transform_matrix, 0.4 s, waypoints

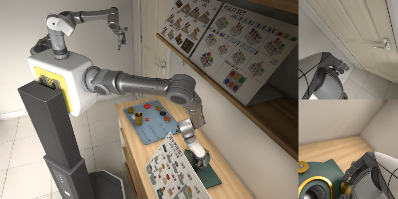R 210 -728 119, 0 0 -100, -35 -94 0, 28, tips 15 28 134, 26 72 136, 7 73 135, -11 43 71. L 661 82 488, 0 0 -100, -94 -35 0, 104, tips 9 10 133, 25 -112 135, 6 -113 135, -11 -113 131. Base. Camera -555 -843 1083, 70 39 -59, 49 -87 1
right matrix: 0.937 -0.348 -0.002 0.210 -0.348 -0.937 0.004 -0.728 -0.003 -0.004 -1.000 0.119; gripper: 0.028; thumb: 0.015 0.028 0.134; index: 0.026 0.072 0.136; middle: 0.007 0.073 0.135; ring: -0.011 0.043 0.071
left matrix: 0.345 -0.939 -0.002 0.661 -0.939 -0.345 0.002 0.082 -0.002 0.001 -1.000 0.488; gripper: 0.104; thumb: 0.009 0.010 0.133; index: 0.025 -0.112 0.135; middle: 0.006 -0.113 0.135; ring: -0.011 -0.113 0.131
base: 0.000 0.000 0.000

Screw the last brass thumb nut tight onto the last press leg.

right matrix: 0.938 -0.346 0.002 0.210 -0.346 -0.938 0.003 -0.728 0.001 -0.003 -1.000 0.119; gripper: 0.022; thumb: 0.016 0.033 0.134; index: 0.026 0.067 0.136; middle: 0.007 0.070 0.135
left matrix: 0.345 -0.939 -0.002 0.661 -0.939 -0.345 0.001 0.082 -0.002 0.001 -1.000 0.488
base: 0.000 0.000 -0.001
